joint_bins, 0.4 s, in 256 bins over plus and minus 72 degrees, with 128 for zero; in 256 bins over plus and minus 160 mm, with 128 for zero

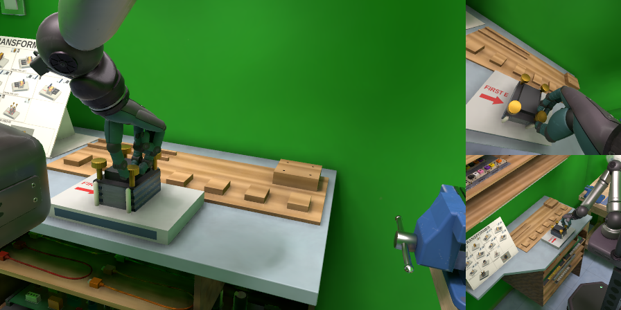R joints 55 56 60 141 45 -54 -62, 407 -1 108, 0 1 -100, 98 -20 0, 17, tips 14 31 124, 24 62 125, 7 63 125, -10 43 56, -22 42 51. Torso joints 828. Base. Camera -103 -341 361, 89 29 -34, 33 -94 6

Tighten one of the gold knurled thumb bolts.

102 140 134 105 183 81 185 5 128 128 128 128 128 128 128 128 128 128 128 128 128 128 128 128 128 128 128
